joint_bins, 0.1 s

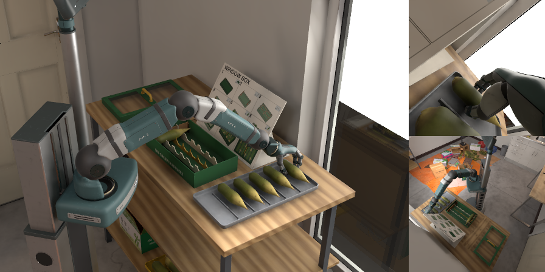R joints -37 60 72 -1 -12, 657 466 889, 25 4 -97, 67 71 21, 37, tips 15 21 124, 23 73 125, 6 73 126. Torso joints 655. Base. Camera 772 -1388 2199, -20 82 -54, 97 24 0

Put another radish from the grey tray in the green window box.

128 125 129 130 128 59 128 128 128 128 128 128 128 128 128 128 128 128 128
